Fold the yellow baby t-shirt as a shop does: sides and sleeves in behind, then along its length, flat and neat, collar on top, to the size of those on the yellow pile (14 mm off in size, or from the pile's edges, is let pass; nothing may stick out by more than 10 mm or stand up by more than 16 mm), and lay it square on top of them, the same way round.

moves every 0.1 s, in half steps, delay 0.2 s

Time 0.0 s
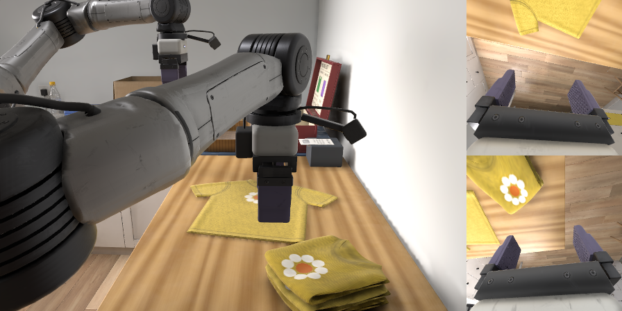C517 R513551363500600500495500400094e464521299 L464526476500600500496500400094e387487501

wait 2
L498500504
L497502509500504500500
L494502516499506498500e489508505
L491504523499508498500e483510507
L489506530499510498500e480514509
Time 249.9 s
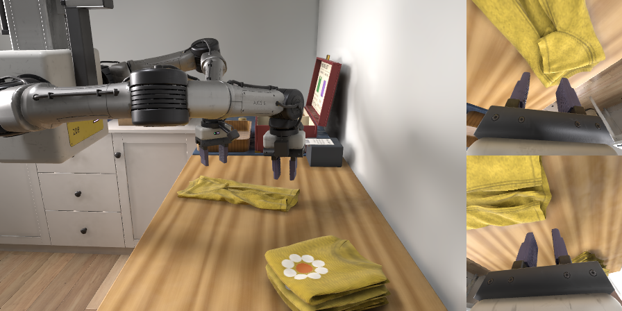C517 R531581461505600499595495470028e467523410 L486586507500600500408500462044e476511584

L528490512500538500500
L530490510500536500496
L530490510500536500500
L530490510500536500496
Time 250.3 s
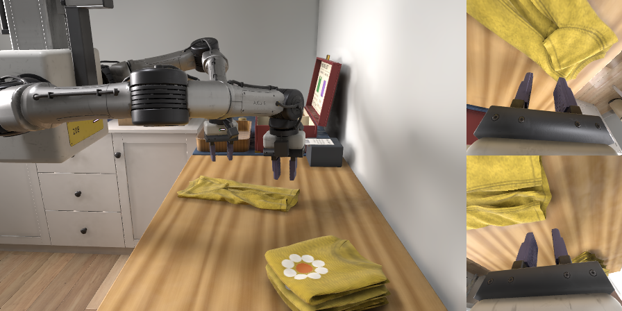C517 R531581461505600498595495470028e467523410 L492583510500600500401500488035e475511586

L530492510500536500500
L529494508500534498500
L525494506500530498500
L521496505500524500497e500500500
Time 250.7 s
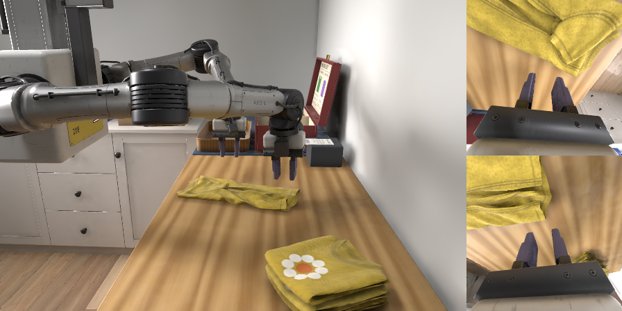C517 R531581461505600498595495470028e467523410 L498582512499600500401499514031e475513587

L515498504500516500500e500496498
L508498503500510500500
hold
L500500500
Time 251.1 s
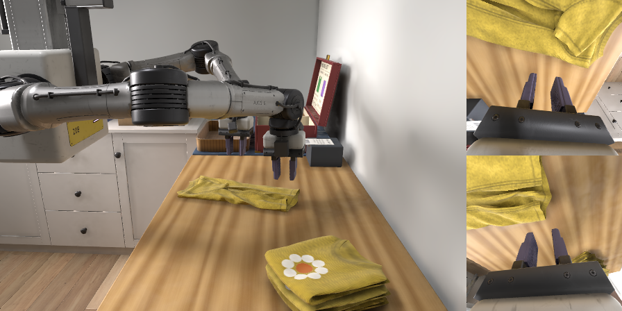C517 R531581461505600498595495470028e467523410 L502581513500600500404500530028e475513587

hold
hold
R494500503
R487502506
R475504510 L500500500
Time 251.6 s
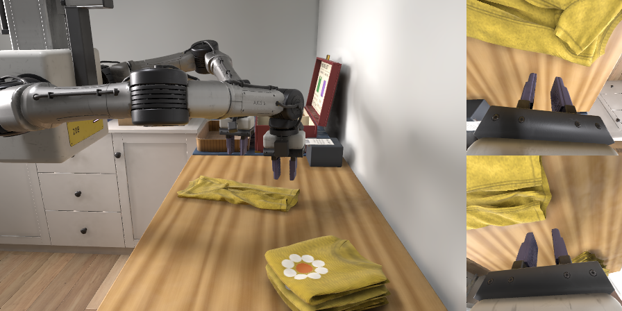C517 R531581461505600498595495470028e467522409 L502581513500600500405500531028e475513587

R466506513500500500497
R452508519
R445510522e491488483
R439510523500500502497
